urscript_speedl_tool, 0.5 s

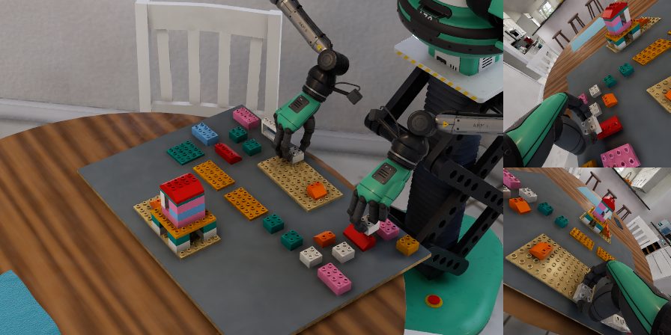R 107 1121 1483, -1 100 1, -83 0 -56, 25, tips 15 26 124, 23 67 125, 6 67 125, -10 43 57, -22 41 52. L 240 1081 1208, 0 100 0, 78 0 63, 26, tips 16 -27 124, 23 -68 125, 6 -67 125, -10 -40 61, -21 -40 55. Base. Camera 1162, 1 62 79, 100 -1 0

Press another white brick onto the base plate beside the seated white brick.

speedl(in_tool([-0.001, -0.002, 0.033, 0.00, 0.00, 0.00]), a=5) # right
rq_move(226) # right
set_thumb([-0.003, -0.015, 0.011]) # right
set_index([0.001, 0.008, 0.004]) # right
set_middle([0.000, 0.006, 0.004]) # right
set_ring([0.000, 0.000, 0.000]) # right
set_little([0.000, 0.002, -0.003]) # right
speedl(in_tool([0.057, 0.001, -0.012, 0.00, 0.00, 0.01]), a=5) # left
rq_move(222) # left
set_thumb([-0.003, 0.029, 0.012]) # left
set_index([0.002, -0.015, 0.004]) # left
set_middle([0.001, -0.014, 0.006]) # left
set_ring([0.000, -0.002, -0.005]) # left
set_little([-0.001, -0.002, -0.005]) # left
set_base([0.000, 0.000, 0.000])
